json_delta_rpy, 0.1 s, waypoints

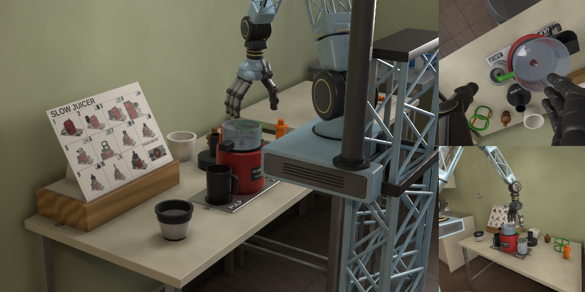R 525 -295 277, 1 0 -100, 48 88 1, 138, tips 0 -82 176, 30 79 178, 0 79 178, -30 79 178. Base. Camera -641 1590 957, 53 -77 -35, -82 -57 0

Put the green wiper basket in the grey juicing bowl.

{"arm": {"position": {"x": -0.6, "y": -0.2, "z": 0.5}, "grip": 0.91, "thumb": {"thumb_x": 0.0, "thumb_y": -1.3, "thumb_z": 0.0}, "index": {"index_x": 0.0, "index_y": -0.5, "index_z": 0.3}, "middle": {"middle_x": 0.0, "middle_y": 1.5, "middle_z": -0.1}, "ring": {"ring_x": 0.0, "ring_y": -0.1, "ring_z": 0.5}}, "base": {"forward": 27.0, "left": -1.2, "turn_left": -5.7}}
